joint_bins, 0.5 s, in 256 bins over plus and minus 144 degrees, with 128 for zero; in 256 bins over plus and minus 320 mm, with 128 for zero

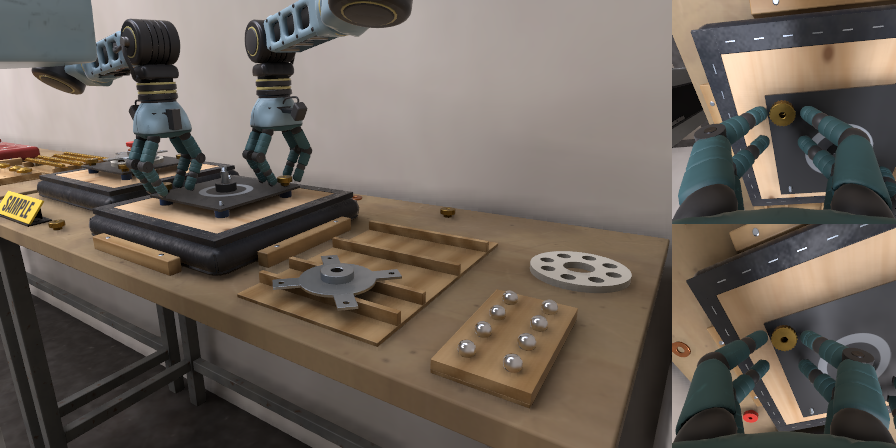R joints 74 32 -93 102 74 -82 -91, 431 -79 87, 0 0 -100, -95 30 0, 33, tips 19 -24 131, 19 25 131, -19 25 131, -19 -25 131. L joints 57 27 -87 126 -122 97 91, 281 29 88, 0 0 -100, 100 -9 0, 33, tips 19 25 131, 19 -25 131, -19 -25 131, -19 24 131. Torso joints 740. Base. Camera -182 -669 255, 76 58 -30, 60 -80 -3

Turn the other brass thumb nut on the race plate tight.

131 130 124 132 129 130 79 77 128 128 128 128 128 128 128 128 128 128 128 128 120 128 136 127 124 133 172 76 128 128 128 128 128 128 128 128 128 128 128 128 128 128 128 128
